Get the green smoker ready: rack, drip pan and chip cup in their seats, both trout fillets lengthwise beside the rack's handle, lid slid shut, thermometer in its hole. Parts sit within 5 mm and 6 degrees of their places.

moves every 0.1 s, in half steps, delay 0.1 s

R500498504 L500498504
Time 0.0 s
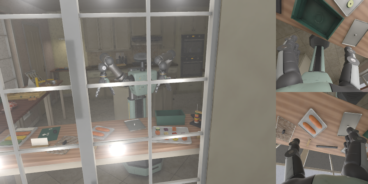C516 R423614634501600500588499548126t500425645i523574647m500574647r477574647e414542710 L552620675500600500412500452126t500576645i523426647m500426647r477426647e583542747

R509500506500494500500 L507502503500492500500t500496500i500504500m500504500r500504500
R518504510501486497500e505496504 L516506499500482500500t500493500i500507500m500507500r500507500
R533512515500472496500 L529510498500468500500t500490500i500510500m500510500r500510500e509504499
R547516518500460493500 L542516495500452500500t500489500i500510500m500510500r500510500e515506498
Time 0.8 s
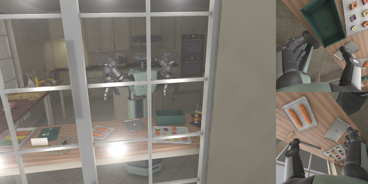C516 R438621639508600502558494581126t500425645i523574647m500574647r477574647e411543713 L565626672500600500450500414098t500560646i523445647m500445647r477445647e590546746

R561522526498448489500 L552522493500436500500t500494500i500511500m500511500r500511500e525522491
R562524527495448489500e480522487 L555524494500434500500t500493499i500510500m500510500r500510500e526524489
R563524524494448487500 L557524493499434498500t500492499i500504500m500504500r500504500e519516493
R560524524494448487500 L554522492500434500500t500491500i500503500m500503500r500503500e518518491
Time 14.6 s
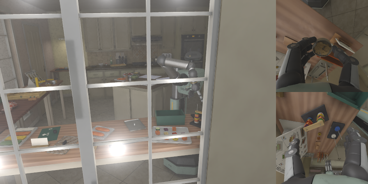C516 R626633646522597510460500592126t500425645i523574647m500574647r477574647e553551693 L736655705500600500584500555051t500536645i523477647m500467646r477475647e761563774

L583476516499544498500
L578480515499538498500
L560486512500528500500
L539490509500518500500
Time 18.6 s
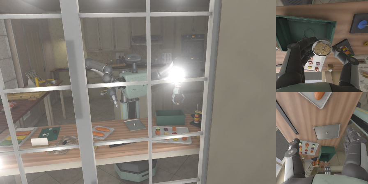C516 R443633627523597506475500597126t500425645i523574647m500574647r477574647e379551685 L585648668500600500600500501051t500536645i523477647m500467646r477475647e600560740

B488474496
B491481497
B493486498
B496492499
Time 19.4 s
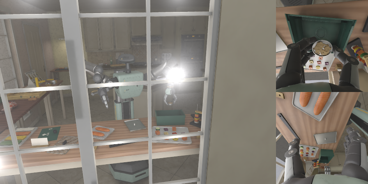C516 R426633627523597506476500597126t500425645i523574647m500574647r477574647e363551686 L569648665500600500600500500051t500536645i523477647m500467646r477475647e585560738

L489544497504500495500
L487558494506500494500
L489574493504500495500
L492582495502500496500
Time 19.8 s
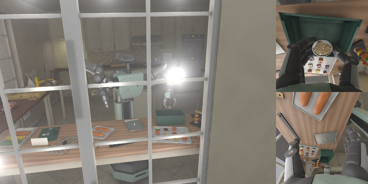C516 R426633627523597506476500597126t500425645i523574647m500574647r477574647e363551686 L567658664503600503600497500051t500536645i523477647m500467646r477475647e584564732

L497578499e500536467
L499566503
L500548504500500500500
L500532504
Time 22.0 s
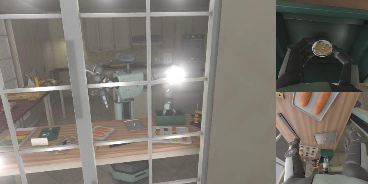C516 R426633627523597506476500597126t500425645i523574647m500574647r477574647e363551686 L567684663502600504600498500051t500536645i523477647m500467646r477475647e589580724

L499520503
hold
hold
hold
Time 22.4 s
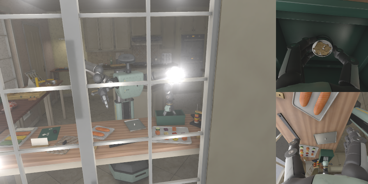C516 R426633627523597506476500597126t500425645i523574647m500574647r477574647e363551686 L567689663501600503600499500051t500536645i523477647m500467646r477475646e590583724

L499502503t500493499i500504499r500503499
Lt500498500i500501500m500501500r500501500
Lt500501500i500499500m500499500r500499500
hold
Li500499500m500498500r500498501
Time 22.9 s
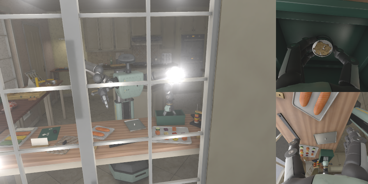C516 R426633627523597506476500597126t500425645i523574647m500574647r477574647e363551686 L567689663501600503600499500053t500537645i523476647m500467647r477476646e590583724

Lt500501500i500498500
Lt500503500i500496500m500496500r500495501
Lt500507500i500491500m500493500r500488501
Lt500509500i500488500r500481500
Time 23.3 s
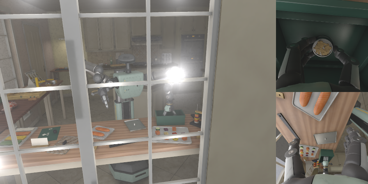C516 R426633627523597506476500597126t500425645i523574647m500574647r477574647e363551686 L567689663501600503600499500057t500539645i523474647m500465647r477475646e590583724

Lt500505500i500488500m500496500r500479500
Lt500501500m500499500r500487500
L501498502t500498500m500501500r500498500
Lt500497500r500503500
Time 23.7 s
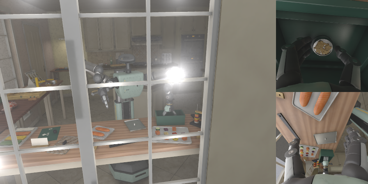C516 R426633627523597506476500597126t500425645i523574647m500574647r477574647e363551686 L567689663501600503600499500068t500545645i523462647m500459647r477456646e590583724

Lt500497500r500504500
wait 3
Lt500499500
hold
hold
L499484503
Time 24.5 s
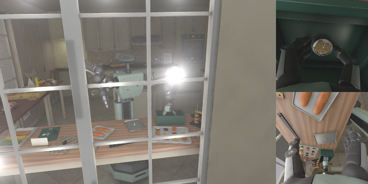C516 R426633627523597506476500597126t500425645i523574647m500574647r477574647e363551686 L567689663501600504600499500064t500542645i523460647m500460647r477460646e589583724

L499468503
L499450503
L502438503
L501430502
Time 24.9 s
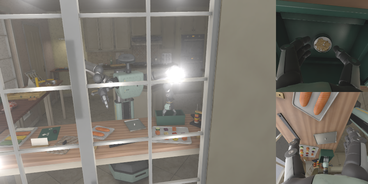C516 R426633627523597506476500597126t500425645i523574647m500574647r477574647e363551686 L567683663501600503600499500064t500542645i523460647m500460647r477460646e589580725

L501432502e489464512
L501446502e489470509
L499462503e492480505
L499480503
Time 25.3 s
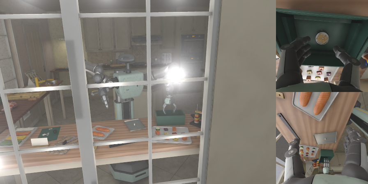C516 R426633627523597506476500597126t500425645i523574647m500574647r477574647e363551686 L567669663501600503600499500064t500542645i523460647m500460647r477460646e588572729

L501494502
hold
hold
hold
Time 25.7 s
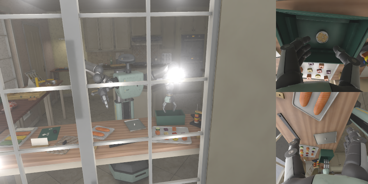C516 R426633627523597506476500597126t500425645i523574647m500574647r477574647e363551686 L567666663501600504600499500064t500542645i523460647m500460647r477460646e587571729

hold
Lt500501501i500496500m500498501r500497501
Lt500510502i500480501m500490502r500486501
Lt500522502i500461496m500478502r500460496
Lt500526501i500451488m500471500r500450488
Lt500524499i500457482m500475498r500454483
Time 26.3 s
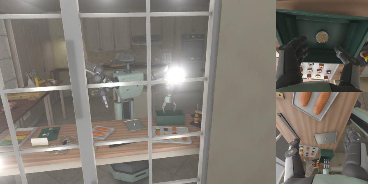C516 R426633627523597506476500597126t500425645i523574647m500574647r477574647e363551686 L567666663501600504600499500081t500549647i523443648m500451649r477445648e587571729

Li500474487r500476488
Lt500510497i500487491r500489493
Li500493495r500494495
hold
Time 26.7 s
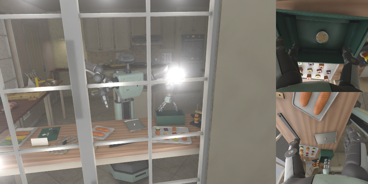C516 R426633627523597506476500597126t500425645i523574647m500574647r477574647e363551686 L567667663501600504600499500126t500572646i523401632m500427647r477402633e587571729

L497492502t500498500m500503500
L491478501t500494500m500507500
L477472498498504501500t500491500m500510500
L458476493498514501500t500489499m500510499
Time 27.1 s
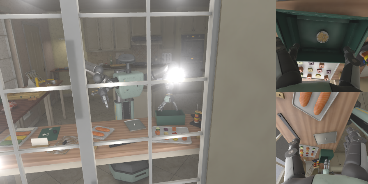C516 R426633627523597506476500597126t500425645i523574647m500574647r477574647e363551686 L566665663501600504600499500125t500572645i523397629m500430647r477398629e587570729

L439484489498528501500t500491499m500510499
L421492483499540503500t500492500m500510500
L407496480499544503500t500494500m500511500e454486456
L405498480498542501500t500494500m500511500
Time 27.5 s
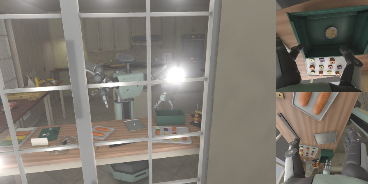C516 R426633627523597506476500597126t500425645i523574647m500574647r477574647e363551686 L553661660501600503598500480101t500561645i523397629m500442647r477398629e582567725

L405498480498542501500t500494500m500512500
L405498480499542503500t500493500m500512500
L405498480499544503500t500492500m500512500
L405502480498544501500t500491500m500512500
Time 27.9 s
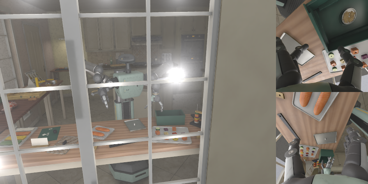C516 R426633627523597506476500597126t500425645i523574647m500574647r477574647e363551686 L531661655500600502586501450081t500555645i523397629m500456647r477398629e570565715

L405508480498542501500t500491500m500512500e431496458
L407514480498540501500t500491500m500512500
L408524482498540501500t500491500m500512500
L411536483497538502500t500491500m500505500
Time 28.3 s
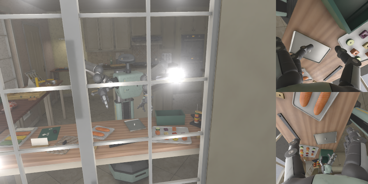C516 R426633627523597506476500597126t500425645i523574647m500574647r477574647e363551686 L510663651501600501566501425058t500546645i523397629m500470647r477398629e555564706

L418540483497536502500t500490500m500505500
L424538484498532501500t500489500m500503500
L438532487498526501500t500488500
L455524493498520501500t500488500
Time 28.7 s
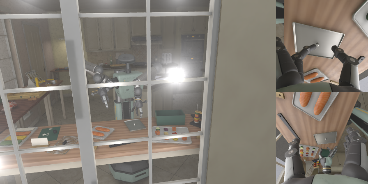C516 R426633627523597506476500597126t500425645i523574647m500574647r477574647e363551686 L491672646500600500542500409041t500535645i523397629m500477647r477398629e540570697

L475512497498512501500t500497499i500501501m500505499
L488504500498506501500t500498500m500501500
Lt500497500
Lt500496499m500502499
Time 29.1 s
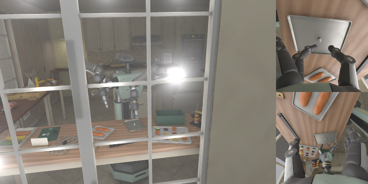C516 R426633627523597506476500597126t500425645i523574647m500574647r477574647e363551686 L484675645500600500533500405029t500527645i523398629m500480646r477398629e534572695

Lt500493498i500502501m500507497r500502502
Lt500498500i500500499m500499500r500500499
Li500499499
L500508507m500495502
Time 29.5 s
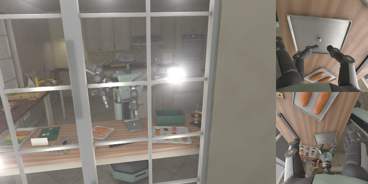C516 R426633627523597506476500597126t500425645i523574647m500574647r477574647e363551686 L484675645500600500533500405021t500522644i523400631m500484645r477399630e534572695

L494526513r500496496e491510494
L492544514r500496496
L495554510r500496496
L495552508500500500500
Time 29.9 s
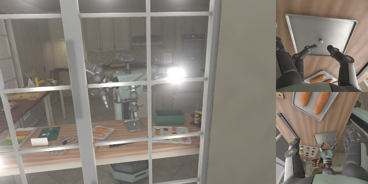C516 R426633627523597506476500597126t500425645i523574647m500574647r477574647e363551686 L483681647500600500533500405027t500524645i523397629m500479647r477401632e534574694

L500542504
L500524504
L500508504r500496496
hold
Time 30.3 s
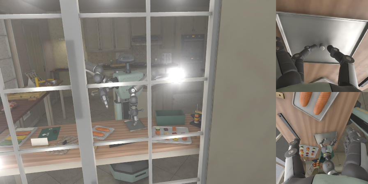C516 R426633626523597506476500597126t500425645i523574647m500574647r477574647e363551686 L482690647500600500533500405027t500524645i523397629m500479647r477401633e533580691

hold
Lr500496496
Lt500496500m500504500
Lt500495500m500505500
Lt500495500m500505500
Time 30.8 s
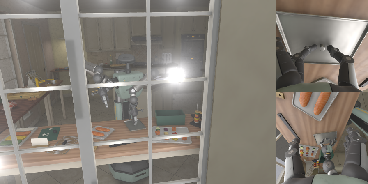C516 R426633627523597506476500597126t500425645i523574647m500574647r477574647e363551686 L482690647500600500533500405026t500523645i523397629m500479647r477402633e533580691

Lt500495500m500505500
Lt500495500m500505500
Lt500495500m500505500
Lt500499500m500502500
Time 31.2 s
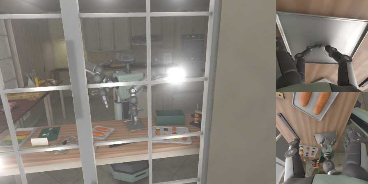C516 R426633627523597506476500597126t500425645i523574647m500574647r477574647e363551686 L482690647500600500533500405015t500518645i523397629m500485647r477402633e533580691

Lt500492497i500502502m500513495r500497497
Lt500484492i500506505m500525487r500499500
L501500502t500477488m500534480r500503502
Li500506505m500532481r500505504
Lt500478489i500506505m500533481r500506505
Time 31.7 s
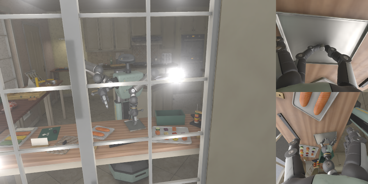C516 R426633627523597506476500597126t500425645i523574647m500574647r477574647e363551686 L482691647500600500533500405010t500515644i523402633m500488646r477403634e533581691

Li500506505r500507505
Li500507505
hold
L500490504r500504502
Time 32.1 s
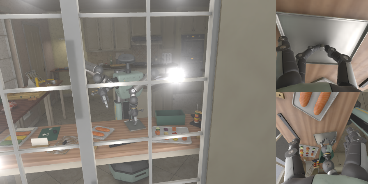C516 R426633627523597506476500597126t500425645i523574647m500574647r477574647e363551686 L482691647500600500533500405009t500515644i523408638m500488646r477410639e533581691

L500474504i500503501r500504502
L504454502
L511434503i500504502r500505502
L525424506500494500500i500506503r500505502
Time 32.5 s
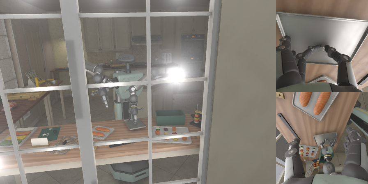C516 R426633626523597506476500597126t500425645i523574647m500574647r477574647e363551686 L483686647500600500532500405009t500515644i523413641m500488646r477415642e534577692

L539420509500482500500i500507504r500505502
L557426512500472500500r500504502
L570434513500470500500e550462535
L575448514500470500500e553470535
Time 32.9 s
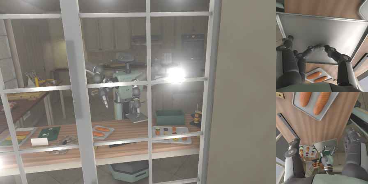C516 R426633627523597506476500597126t500425645i523574647m500574647r477574647e363551686 L491669649500600500544500410009t500515644i523419644m500488646r477420644e542568699

L575462514500470500500e552482531
L571476515502468499500e549494526
L570486513502466499500e545500523
L572494514500466500500e548504524
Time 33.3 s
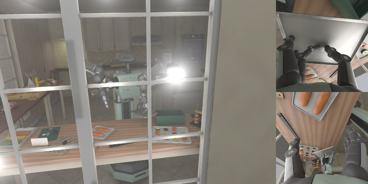C516 R426633627523597506476500597126t500425645i523574647m500574647r477574647e363551686 L507661651500600500564500423009t500515644i523421645m500488646r477422645e554564706

L577498513500464500500e549504526
L581498516500464500500
L581498516500466500500
L581498516500466500500
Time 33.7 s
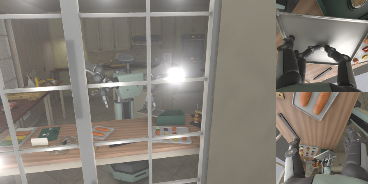C516 R426633627523597506476500597126t500425645i523574647m500574647r477574647e363551686 L524660653500600500582500443009t500515644i523421645m500488646r477422645e566564712

L579498517502466499500
L581498516501464497500
L580498514499464498500
L575498514500464500500e532506532
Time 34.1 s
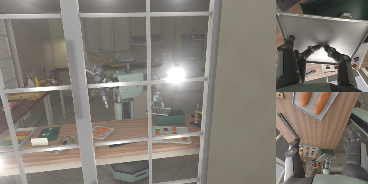C516 R426633627523597506476500597126t500425645i523574647m500574647r477574647e363551686 L542661656500600500594500467009t500515644i523421645m500488646r477422645e576567719

L568498514500464500500e526504526
L559500511499468498500e522508519
L551504510499474498500e518510514
L539512509500484500500
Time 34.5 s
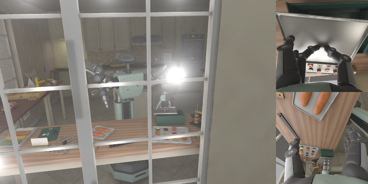C516 R426633627523597506476500597126t500425645i523574647m500574647r477574647e363551686 L557661658500600500600500493009t500515644i523421645m500488646r477422645e583568726

L529520508
L518518505
L509508504
hold
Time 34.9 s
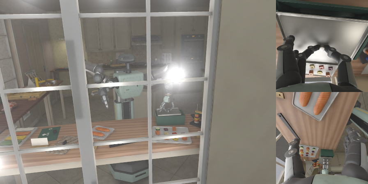C516 R426633627523597506476500597126t500425645i523574647m500574647r477574647e363551686 L564665659500600500600500500009t500515644i523421645m500488646r477422645e586571727

hold
hold
L509496518499500503500
L515500531498498504500
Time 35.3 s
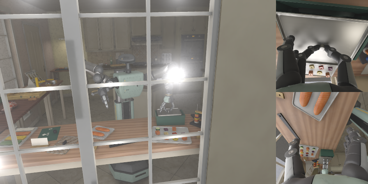C516 R426633627523597506476500597126t500425645i523574647m500574647r477574647e363551686 L564665659500600500600500500009t500515644i523421645m500488646r477422645e586571727

L514518529
L508534516499500503500
L504544507
L501546502
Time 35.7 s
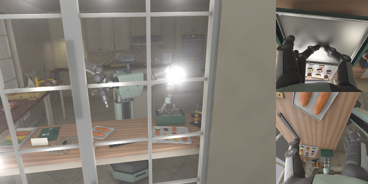C516 R426633627523597506476500597126t500425645i523574647m500574647r477574647e363551686 L567670663497600499600503501009t500515644i523421645m500488646r477422645e591574732

L501546502
L499544503e500520486
L499536503e499514487
L499526503
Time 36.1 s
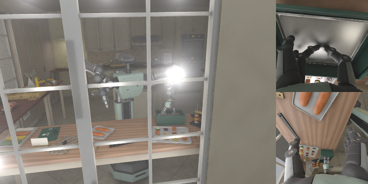C516 R426633627523597506476500597126t500425645i523574647m500574647r477574647e363551686 L567681663497600499600503501009t500515644i523421645m500488646r477422645e592579730

L499512503
L499502503
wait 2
Lt500486494i500501500m500522489
Lt500499502i500502501m500508498r500501501
Lt500529508i500503501m500480506r500503501
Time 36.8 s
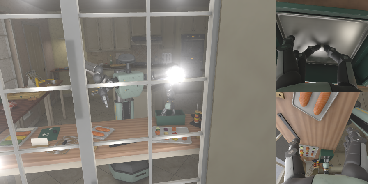C516 R426633627523597506476500597126t500425645i523574647m500574647r477574647e363551686 L567684663497600499600503501009t500515644i523421645m500488646r477422645e592581729

Lt500554503i500504501m500451504r500504501
Lt500555499m500449502r500503501
Lt500541496
Lt500525493m500478495
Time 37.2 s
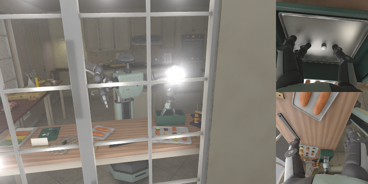C516 R426633627523597506476500597126t500425645i523574647m500574647r477574647e363551686 L567683663498600499600502501082t500550652i523425646m500451653r477426646e592581729

Lt500520492m500486495
Lt500518492
Lt500514493
L499490503t500499499i500504500m500502499r500504500
